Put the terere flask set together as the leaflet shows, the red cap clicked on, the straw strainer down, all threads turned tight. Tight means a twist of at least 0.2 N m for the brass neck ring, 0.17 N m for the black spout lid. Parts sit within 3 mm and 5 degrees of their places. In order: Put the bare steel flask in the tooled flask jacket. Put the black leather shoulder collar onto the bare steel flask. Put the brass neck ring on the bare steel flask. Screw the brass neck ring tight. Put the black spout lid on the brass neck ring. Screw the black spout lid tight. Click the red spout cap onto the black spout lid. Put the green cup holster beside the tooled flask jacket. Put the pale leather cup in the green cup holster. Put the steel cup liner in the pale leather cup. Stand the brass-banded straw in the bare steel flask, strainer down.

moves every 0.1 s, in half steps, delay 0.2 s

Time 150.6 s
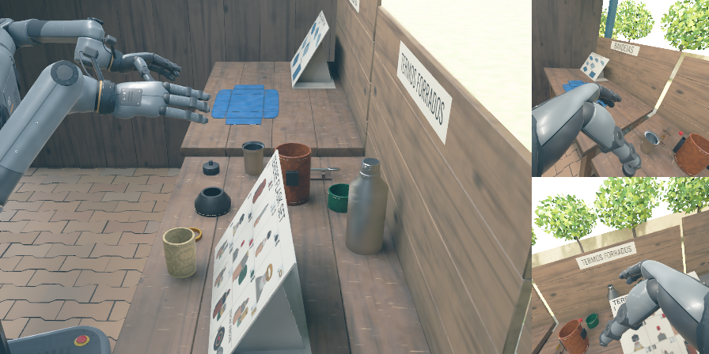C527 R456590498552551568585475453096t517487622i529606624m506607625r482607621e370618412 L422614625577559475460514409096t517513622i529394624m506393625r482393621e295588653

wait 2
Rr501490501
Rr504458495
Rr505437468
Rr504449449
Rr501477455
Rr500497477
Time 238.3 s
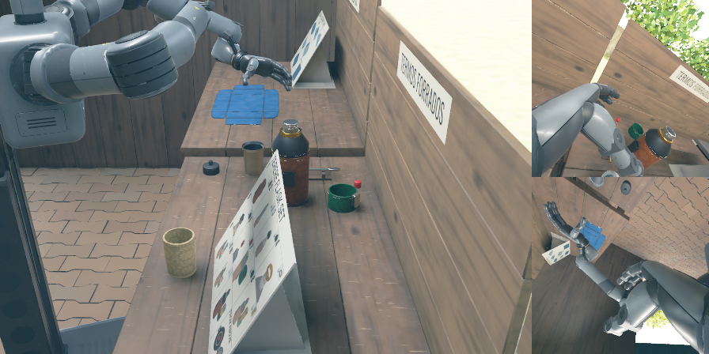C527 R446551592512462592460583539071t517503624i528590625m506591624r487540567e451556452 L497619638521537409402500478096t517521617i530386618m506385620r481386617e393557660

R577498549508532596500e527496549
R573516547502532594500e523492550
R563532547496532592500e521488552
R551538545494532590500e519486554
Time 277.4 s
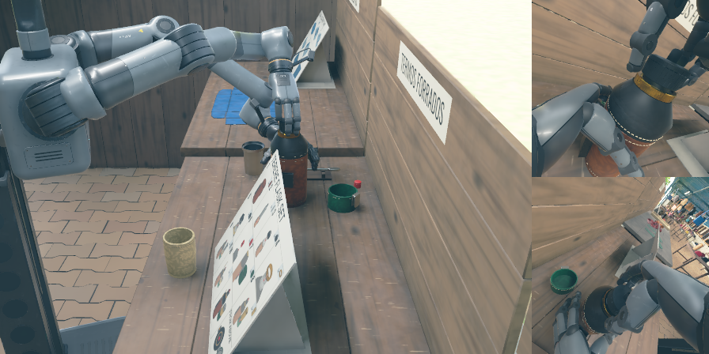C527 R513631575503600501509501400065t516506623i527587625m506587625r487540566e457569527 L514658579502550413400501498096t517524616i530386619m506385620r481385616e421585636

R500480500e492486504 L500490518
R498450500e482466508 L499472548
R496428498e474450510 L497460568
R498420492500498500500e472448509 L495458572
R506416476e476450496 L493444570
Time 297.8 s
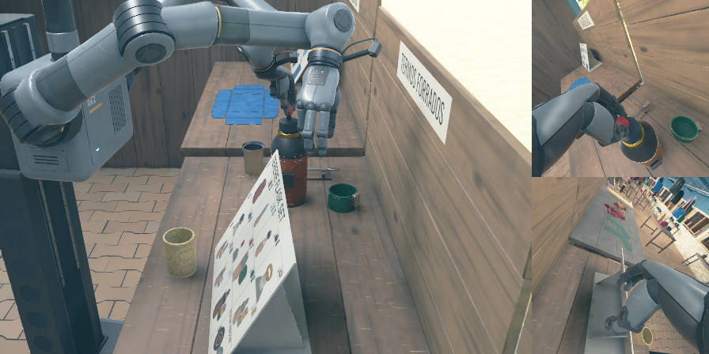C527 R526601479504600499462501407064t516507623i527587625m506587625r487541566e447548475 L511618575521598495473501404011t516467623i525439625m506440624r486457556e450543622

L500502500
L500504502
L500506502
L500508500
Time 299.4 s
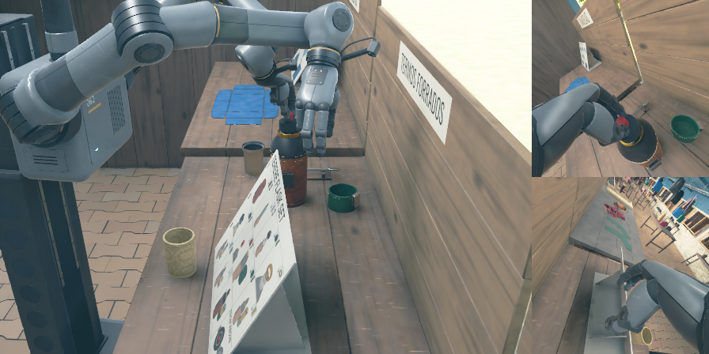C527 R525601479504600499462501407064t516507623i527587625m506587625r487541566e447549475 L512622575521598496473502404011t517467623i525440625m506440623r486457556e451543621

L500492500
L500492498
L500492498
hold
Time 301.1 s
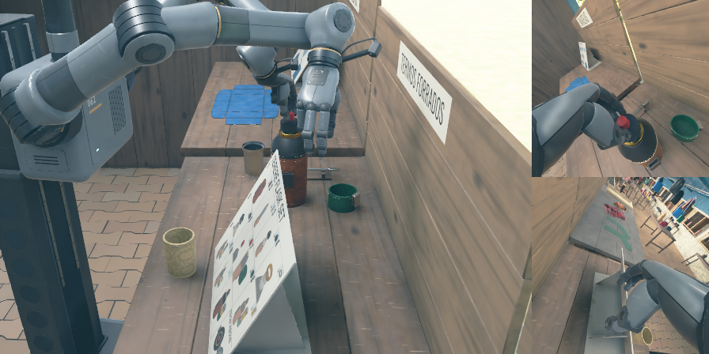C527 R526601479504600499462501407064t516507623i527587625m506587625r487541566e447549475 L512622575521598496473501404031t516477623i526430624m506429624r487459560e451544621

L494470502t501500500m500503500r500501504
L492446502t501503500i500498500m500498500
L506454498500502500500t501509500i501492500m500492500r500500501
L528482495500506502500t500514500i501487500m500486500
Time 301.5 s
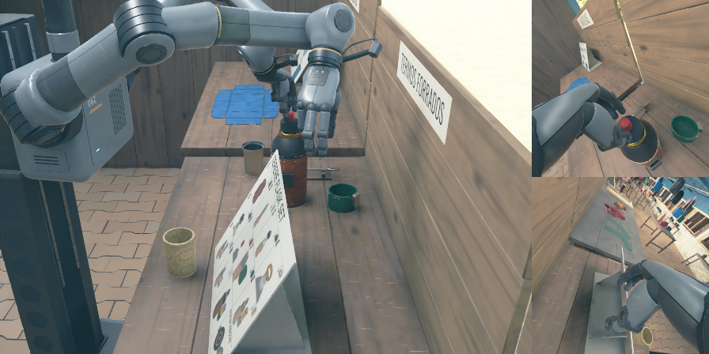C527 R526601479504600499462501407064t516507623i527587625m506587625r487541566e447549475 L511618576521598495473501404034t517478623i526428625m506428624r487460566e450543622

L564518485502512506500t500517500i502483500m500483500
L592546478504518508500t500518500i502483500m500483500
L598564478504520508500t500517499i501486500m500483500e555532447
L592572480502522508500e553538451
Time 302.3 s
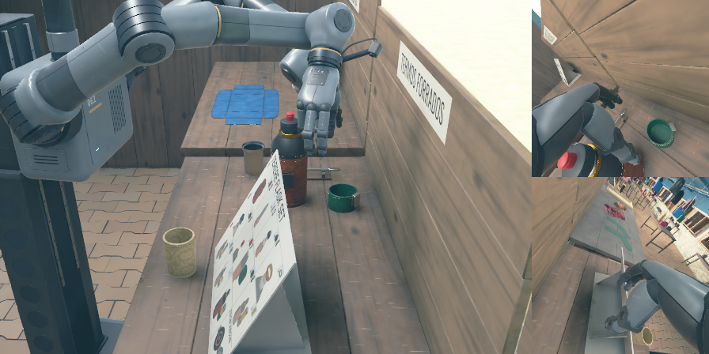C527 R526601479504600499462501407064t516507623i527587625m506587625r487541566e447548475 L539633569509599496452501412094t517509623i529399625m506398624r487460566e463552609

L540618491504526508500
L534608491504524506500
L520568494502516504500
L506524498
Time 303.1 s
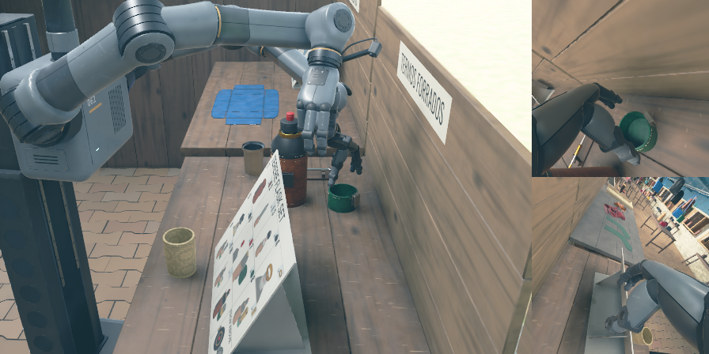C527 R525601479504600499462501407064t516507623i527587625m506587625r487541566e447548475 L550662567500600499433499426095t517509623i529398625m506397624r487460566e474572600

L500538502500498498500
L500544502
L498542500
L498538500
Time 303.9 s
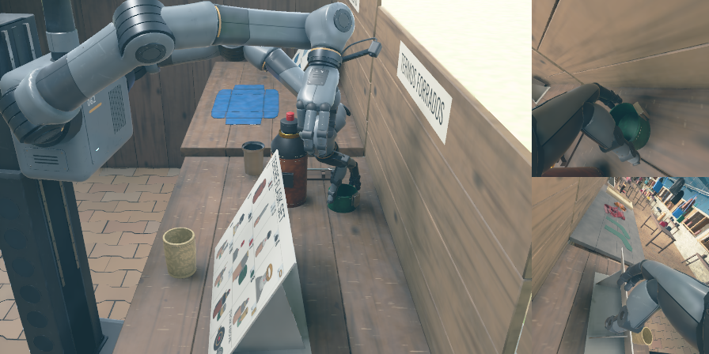C527 R526601479504600499462501407064t516507623i527587625m506587625r487541566e447548475 L550676567501600499433500425095t517509623i529398625m506397624r487460566e476580597

Lt500495500i500502500m500503500
Lt500493500i500504500m500505500
Lt500494500i500504500m500506500
Lt500495500i500504499m500506500
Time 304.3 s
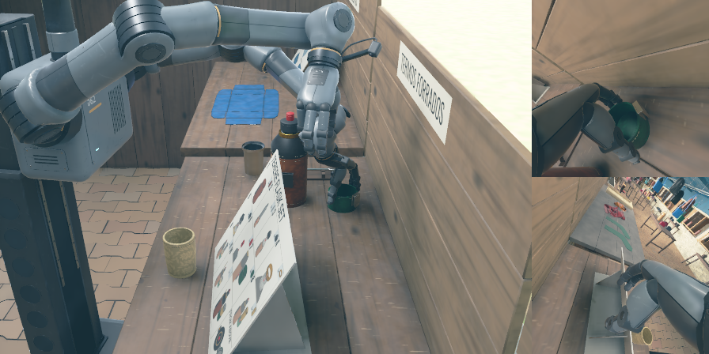C527 R525601479504600499462501407064t516507623i527587625m506587625r487541566e447548475 L550676567501600499433500425090t517506624i528400625m506399624r487460566e476580597

Lt500494500i500504499m500505500
Lt500494500i500504500m500505500
Lt500494500i499506500m500505500
Lt500497500i500503500m500501500
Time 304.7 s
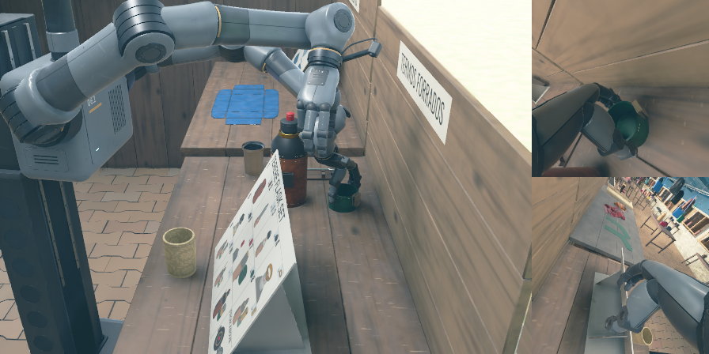C527 R526601479504600499462501407064t516507623i527587625m506587625r487541566e447548475 L550676567501600499433500425077t517499623i528406624m506406624r487460566e476580597

Lt500485501i499508501m500506500r500500499
Lt501471499i499513501m500512499r500500497
Lt502463496i499518501m500517499
Lm500517498r500500497
Li499519500r500500497
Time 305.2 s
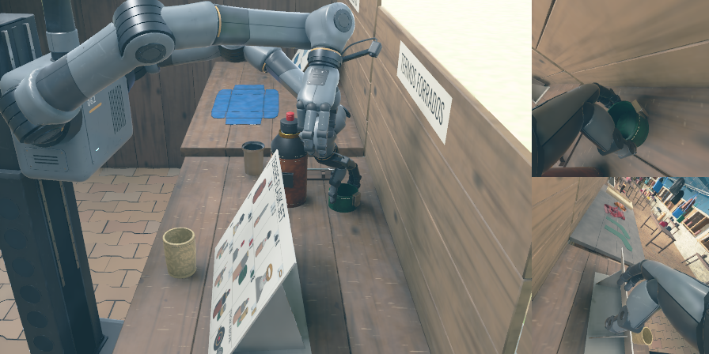C527 R526601479504600499462501407064t516507623i527587625m506587625r487541566e447548475 L550676567501600499433500425072t516496624i528407625m506407624r487460564e476580597

hold
Lr500500497
L500494500
L500468500t504465495r500499497
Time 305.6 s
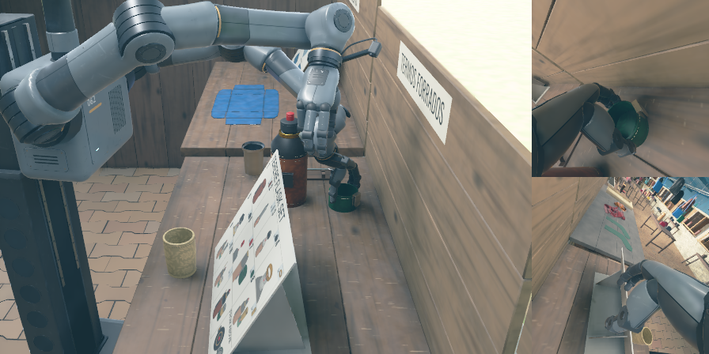C527 R526601479504600499462501407064t516507623i527587625m506587625r487541566e447548475 L550676567501600499433500425072t516496624i528407625m506408624r487460561e476580597

L500436498e492458506
L496408492
L490396484500496500500r500499499
L481410472500482500500
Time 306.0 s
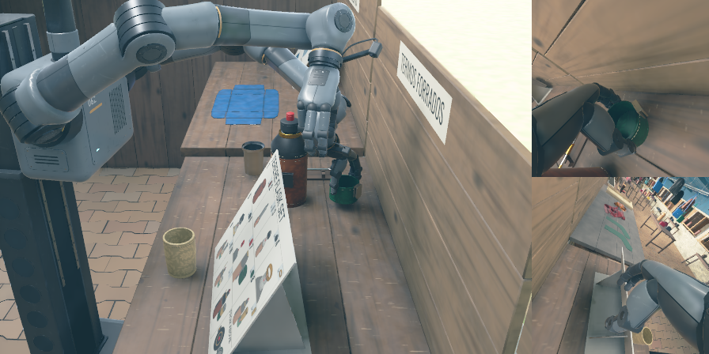C527 R526601479504600499462501407064t516507623i527587625m506587625r487541566e447549475 L550667567502600499433500425071t516495624i528407625m506408624r487459558e475575598

L471438459500466502500
L459464449500452502500
L451480441502442502500
L447492439502436502500
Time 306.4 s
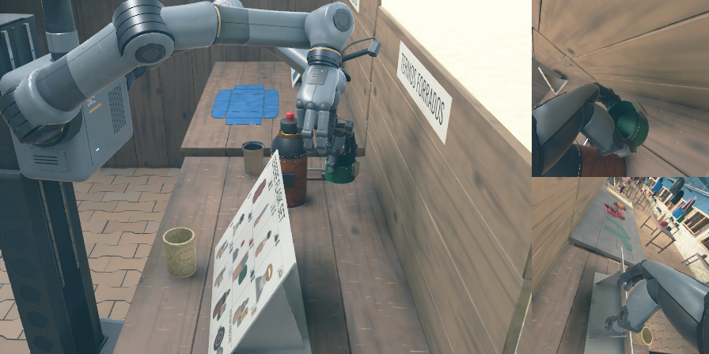C527 R525601480504600499462501407064t516507623i527587625m506587625r487541566e447549475 L545650560502600499448500415071t517495624i528407625m506408624r487458557e473566597

L445500441500434502500
L445502451500432500500
L449504461502430500500
L454504475500432502500
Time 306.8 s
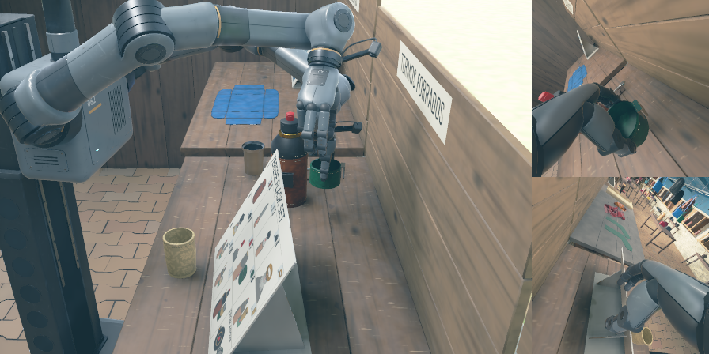C527 R526601479504600499462501407064t516507623i527587625m506587625r487541566e447549475 L534648547501600499492500400071t517495624i528407625m506408624r487458557e474570584

L458504487500432502500
L462504501500432500500
L466504511500432500500
L468504517500432500500e507514532
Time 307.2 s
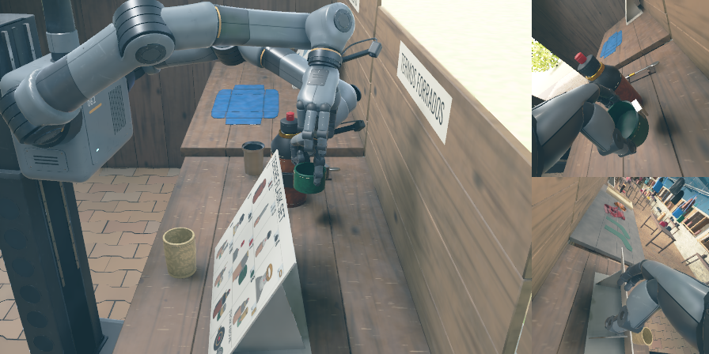C527 R526601479504600499462501407064t516507623i527587625m506587625r487541566e447549475 L524649543501600500542500409071t517495624i528407625m506408624r487458557e475577578

L468504517500432502500e503506540
L468504515500432502500
L468504515498432500500
L468504517498432500500
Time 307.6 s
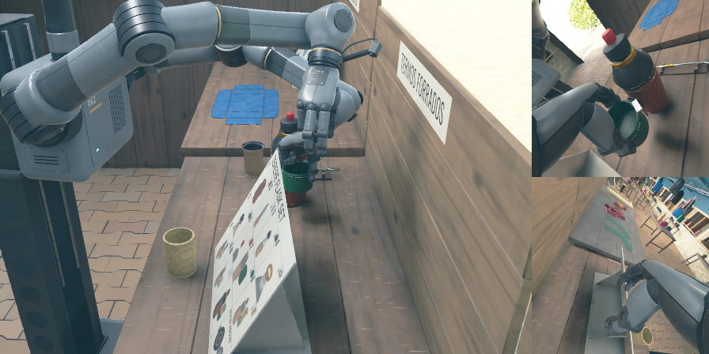C527 R526601479504600499462501407064t516507623i527587625m506587625r487541566e447549475 L517649546501600501581499442071t517495624i528407625m506408624r487458557e476579584

L470502517500436500500
L480502510500460500500
hold
hold
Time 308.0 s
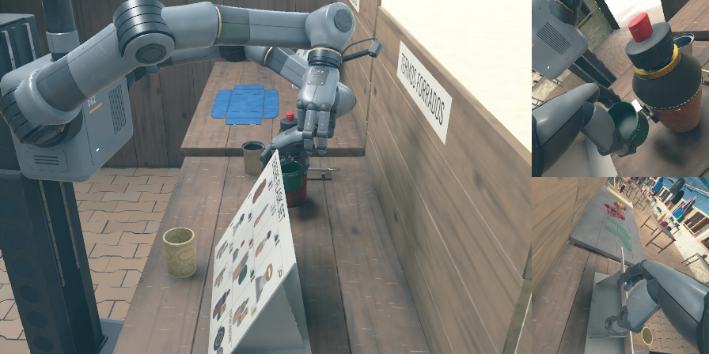C527 R526601480504600499462501407064t516507623i527587625m506587625r487541566e447549475 L510650550502600501599498487071t517495624i528407625m506408624r487458557e476580599

L500500500500500502500
hold
hold
L500504504
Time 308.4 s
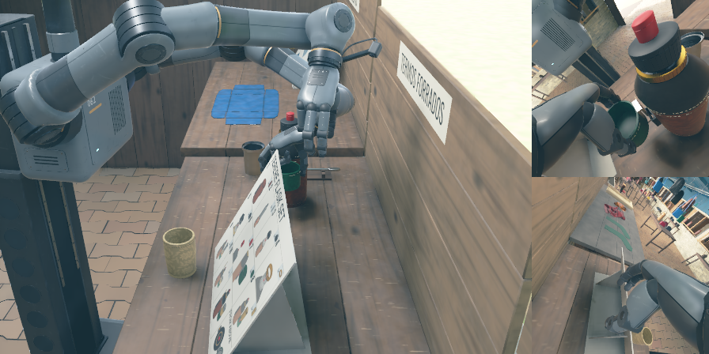C527 R526601479504600499462501407064t516507623i527587625m506587625r487541566e447549475 L510650549501600501599499488071t517495624i528407625m506408624r487458557e476580599

L500510508500502498500
hold
Lt505466495r500499499
hold
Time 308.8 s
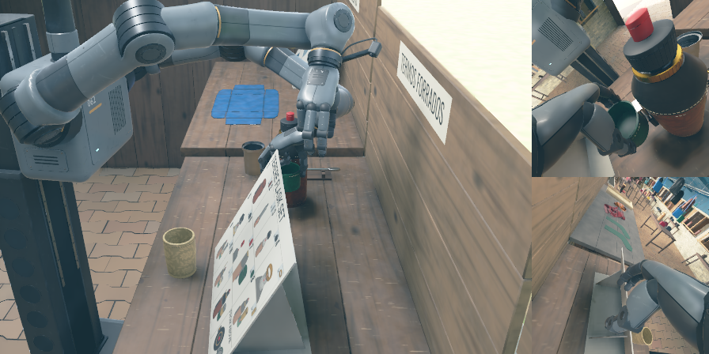C527 R526601479504600499462501407064t516507623i527587625m506587625r487541566e447549475 L510652551501600501599499487071t517495624i528407625m506408624r487458557e476580600

hold
L500506500
L500510500
L500512502
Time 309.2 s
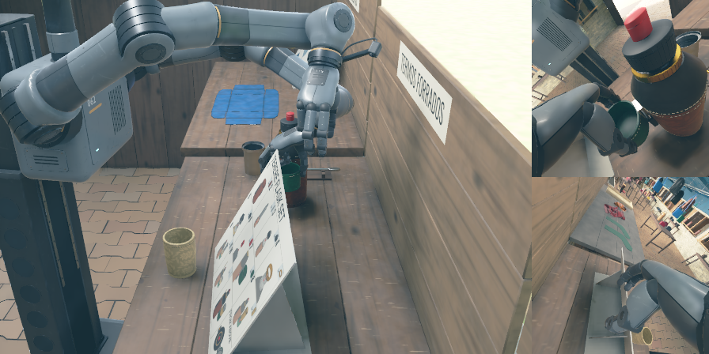C527 R526601479504600499462501407064t516507623i527587625m506587625r487541566e447549475 L510652550502600501599499487071t518495624i528407625m506408624r486457556e476580600

L500512502t502465496
hold
L500506502
hold
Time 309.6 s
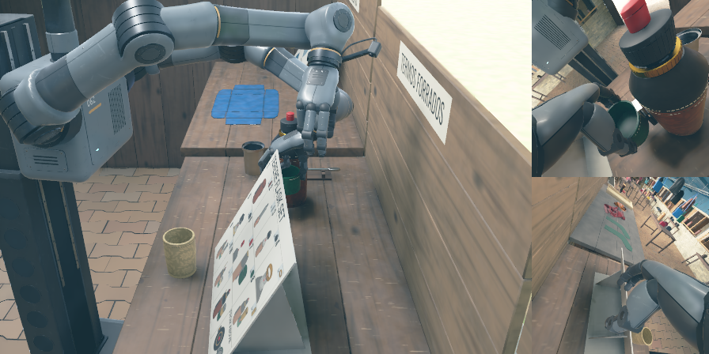C527 R525601479504600499462501407064t516507623i527587625m506587625r487541566e447549475 L510654550502600501599499486071t518496624i528407625m506408624r486457556e476581600

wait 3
L500500502
hold
hold
L500510502
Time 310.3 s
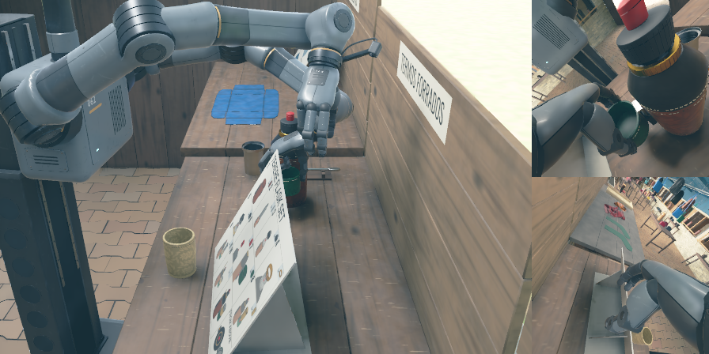C527 R526601479504600499462501407064t516507623i527587625m506587625r487541566e447549475 L510655551502600501599499487072t517496624i528408625m506408624r486457556e476582600

L500520502502502500500
L500526502
L500524502
L498520502
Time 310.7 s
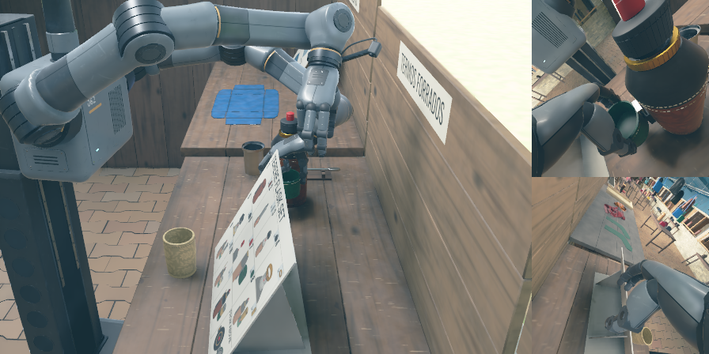C527 R526601479504600499462501407064t516507623i527587625m506587625r487541566e447549475 L510658551502600502599499486072t517496624i528408625m506408624r486457556e476583599

L498514502
L500508502
hold
hold
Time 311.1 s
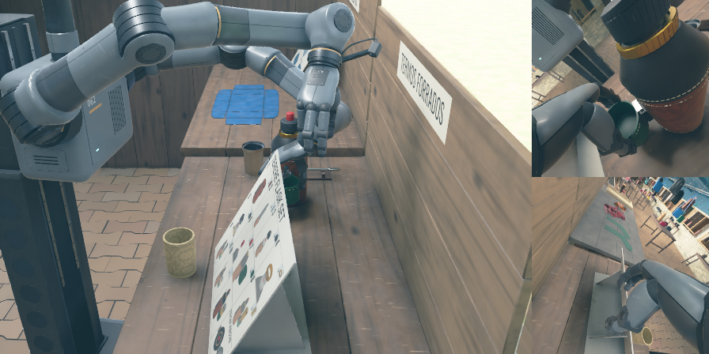C527 R526601479504600499462501407064t516507623i527587625m506587625r487541566e447549475 L510661551501600502599499486072t517496624i528408625m506408624r486457556e476585599

L500502502t502473498i499514500m500513499
Lt501491500i500505500m500504500
Lt500501500i500499500m500499500
Lt500501500i500499500m500499500
Lt500501500i500498500m500498500
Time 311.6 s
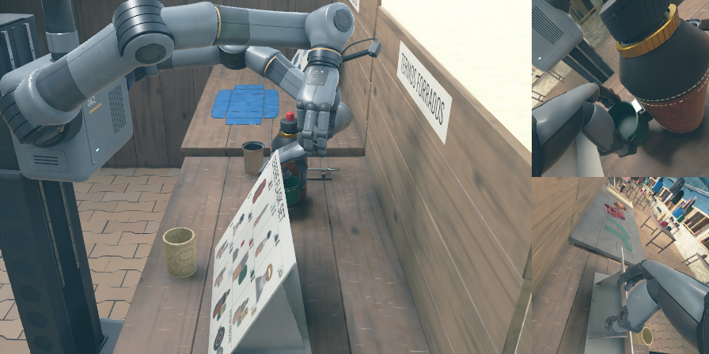C527 R525601479504600499462501407064t516507623i527587625m506587625r487541566e447549475 L510662551502600502599499486072t517496624i528407624m506408624r486457556e476585599

Lt500501500i500498500m500498500
Lt501506500i500495500m500495500r500501502
Lt501510500i500496501m500491500r500501505
Lt500508500i500495500m500494500r500501505
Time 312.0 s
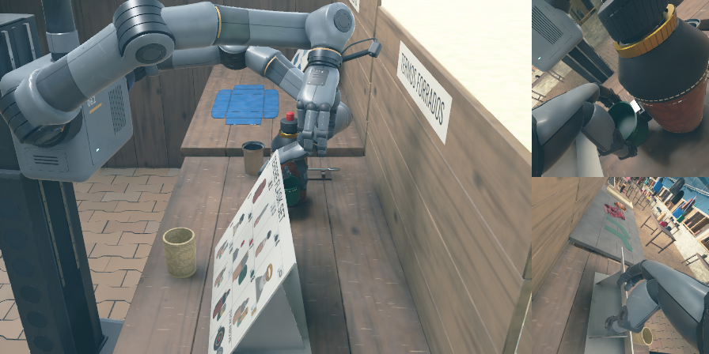C527 R526601479504600499462501407064t516507623i527587625m506587625r487541566e447549475 L510662551502600502599499486078t516499623i528405624m506405624r486457556e476585599

Lt500503500i500498500m500498500r500501505
L500494498r500501505
L500466498r500501504
L498438498t500498500i500503500m500503500r500501503
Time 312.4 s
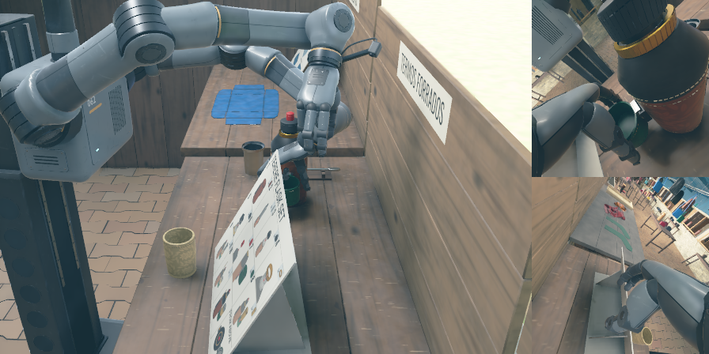C527 R526601479504600499462501407064t516507623i527587625m506587625r487541566e447549475 L510662551502600502599499486093t517508623i529399625m506398624r487458562e476585599

L488428496502494502500t500497501
L472432491506482502500t500486503i499508502m500508501r500500499
L448446485510464502500t500495501i500502500m500503500r500500501e487460530
L424458481514446502500t500502499i500499500m500499500r500500501e481458546
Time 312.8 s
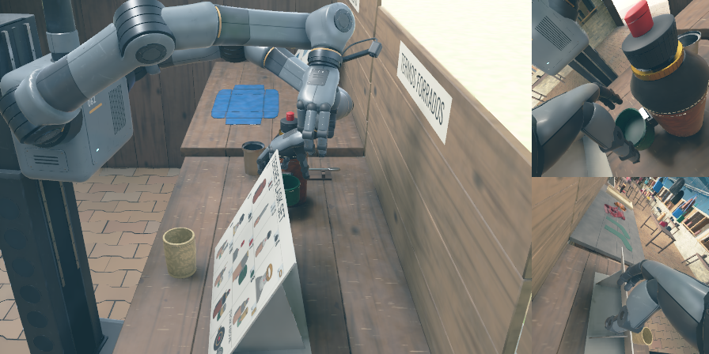C527 R526601479504600499462501407064t516507623i527587625m506587625r487541566e447549475 L509651551501600502599499487089t517506624i528402625m506400624r487460566e476580601

L412466474516438504500
L409470468514434506500
L413476460514432508500
L419482450514432510500
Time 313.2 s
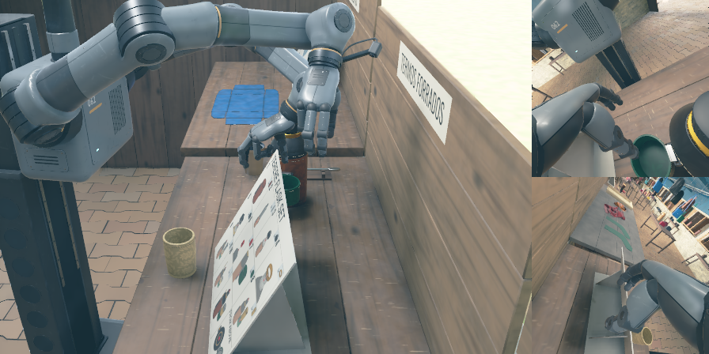C527 R526601479504600499462501407064t516507623i527587625m506587625r487541566e447549475 L495641547498599511597500523085t517503624i528402625m506402625r487460567e472571609

L423492441512434512500
L427498433510434512500e490484510
L435504427510432512500
L443512423508432514500
